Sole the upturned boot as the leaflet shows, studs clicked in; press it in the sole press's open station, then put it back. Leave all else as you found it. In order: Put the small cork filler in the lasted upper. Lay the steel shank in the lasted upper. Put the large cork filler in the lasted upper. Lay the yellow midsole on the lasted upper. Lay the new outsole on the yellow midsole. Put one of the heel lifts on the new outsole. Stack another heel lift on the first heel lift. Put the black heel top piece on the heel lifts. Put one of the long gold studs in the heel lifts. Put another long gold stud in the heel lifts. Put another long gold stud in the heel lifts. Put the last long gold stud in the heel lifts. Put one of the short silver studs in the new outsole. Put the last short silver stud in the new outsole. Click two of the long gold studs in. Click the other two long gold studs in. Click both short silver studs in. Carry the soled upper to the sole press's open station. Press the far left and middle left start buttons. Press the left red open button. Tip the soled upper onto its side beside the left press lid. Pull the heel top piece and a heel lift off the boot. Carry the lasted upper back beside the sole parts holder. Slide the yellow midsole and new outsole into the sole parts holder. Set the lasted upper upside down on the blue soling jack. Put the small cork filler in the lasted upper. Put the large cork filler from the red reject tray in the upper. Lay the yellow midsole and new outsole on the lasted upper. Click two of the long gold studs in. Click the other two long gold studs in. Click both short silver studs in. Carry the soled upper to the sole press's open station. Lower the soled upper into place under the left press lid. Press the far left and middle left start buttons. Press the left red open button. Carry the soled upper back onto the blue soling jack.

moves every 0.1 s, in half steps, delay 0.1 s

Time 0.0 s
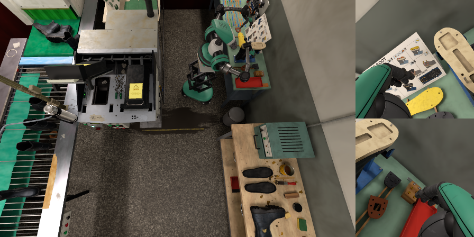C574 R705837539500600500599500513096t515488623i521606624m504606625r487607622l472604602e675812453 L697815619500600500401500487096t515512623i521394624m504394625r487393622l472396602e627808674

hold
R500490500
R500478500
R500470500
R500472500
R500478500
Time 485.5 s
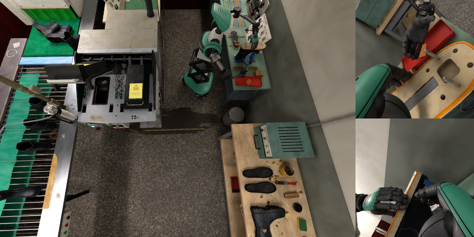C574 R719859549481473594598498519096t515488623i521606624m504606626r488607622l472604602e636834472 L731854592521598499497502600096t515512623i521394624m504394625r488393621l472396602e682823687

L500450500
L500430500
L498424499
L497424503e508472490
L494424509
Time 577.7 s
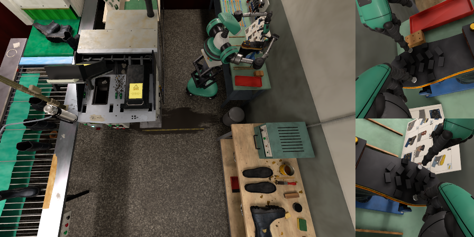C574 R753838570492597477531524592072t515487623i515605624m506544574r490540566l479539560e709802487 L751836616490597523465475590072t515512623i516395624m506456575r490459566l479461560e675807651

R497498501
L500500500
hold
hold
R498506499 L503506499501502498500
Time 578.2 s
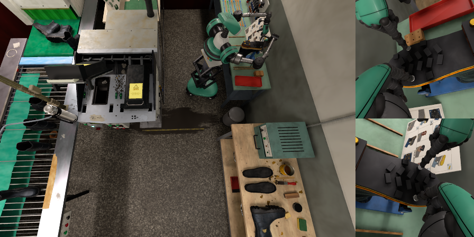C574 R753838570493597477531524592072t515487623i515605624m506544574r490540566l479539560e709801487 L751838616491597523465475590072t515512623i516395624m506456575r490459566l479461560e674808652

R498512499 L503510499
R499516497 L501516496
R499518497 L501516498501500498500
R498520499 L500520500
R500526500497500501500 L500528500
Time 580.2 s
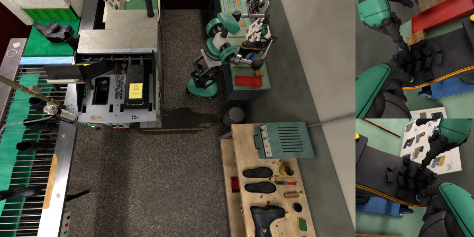C574 R752841570495598482532519593072t515487623i516606623m506544574r490540566l479539560e708804484 L751841615495598520465480591071t515512623i515395624m506456575r490459566l479461560e674811655

L503520503
hold
Ri503497501 Li504498500
Ri503495502
Ri503494502
R501528496i503492503 L504516501
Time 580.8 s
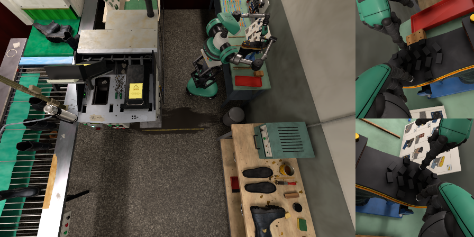C574 R752842571496598483532518593072t515487623i516605623m506544574r490540566l479539560e708804484 L751841615495598521464479591072t515512623i515393623m506456575r490459566l479461560e674811654

R501518496i503491503 L504508500
R501506496i503489503 L504502500
R501496496i503488503 L503496499
R500482496i502487503 L500484500i501501501
R497466497i501489503 L498468499
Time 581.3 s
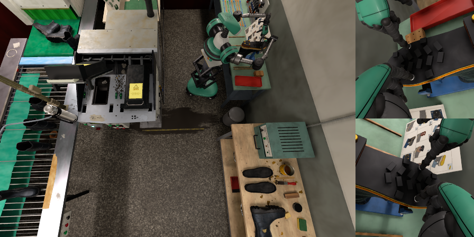C574 R753840571493598479531522592069t515487623i517600625m506544574r490540566l479539560e708804485 L752840616493597522465477591073t515512623i519392623m506456575r490459566l479461560e674810653

R496464499i500496501 L497466497i498502501
Ri498510498 L496480499i497500500
R500496500i497513497
L502502501
hold
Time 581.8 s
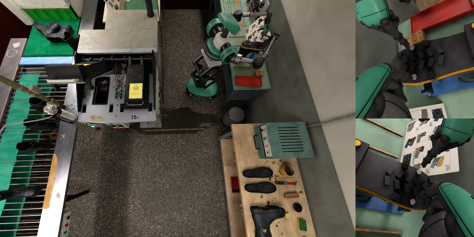C574 R752835570493597477531524592071t515487623i516603625m506544574r490540566l479539560e709801487 L751834616493597524465475591071t515512623i516396624m506456575r490459566l479461560e675807651

Ri500501499
R498496495e495492496 L498494499i500498499
R496478477 L500474500e503480488
R492462460503498497500 L500450500e499466480
R475460454514492493500 L495434496500502500500
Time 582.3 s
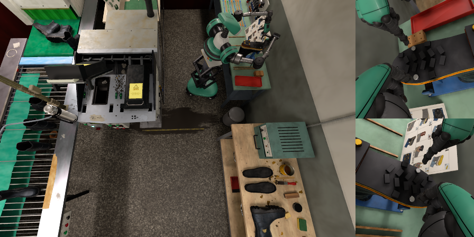C574 R752832567493597477531524592070t515487623i515601625m506544574r490540566l479539560e708800486 L752831616493597524465475591070t515512623i516398625m506456575r490459566l479461560e675806650

R458472455522486489500 L491438490499504497500
R448484462527482487500 L483452483497510490500
R446494472529480486500 L479470477495514485500
R449498477530480484500 L477486478493516484500
R450498480530482484500 L475492477493516484500
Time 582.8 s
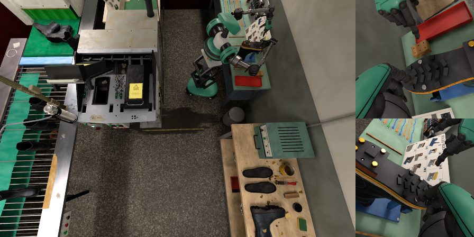C574 R742827558506600498519501598070t515487623i515601625m506544574r490540566l479539560e697806469 L749819611502598522471480593070t515512623i516398625m506456575r490459566l479461560e673800650

R449498477531482487500 L474494474493516484500
R449498476531480487500 L474494473493516484500
R449498476529480486500 L474494473493516484500
R449500476529480486500 L476494473493516484500
R449500477529480486500 L476496473493516484500e488512525
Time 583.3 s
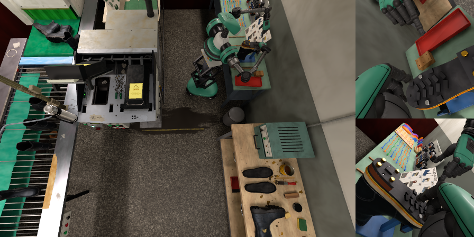C574 R729826553518595526500473596070t515487623i515601625m506544574r490540566l479539560e679815455 L743818604519597515483488598070t515512623i516398625m506456575r490459566l479461560e670804659

R451500476529480486500 L475496475493516484500e485510526
R451500476529480486500 L475496475493516484500
R454500480529482486500 L475494475493516484500
R464500483524486488500 L476496473493516484500
R473500487518488492500 L476496473493516484500
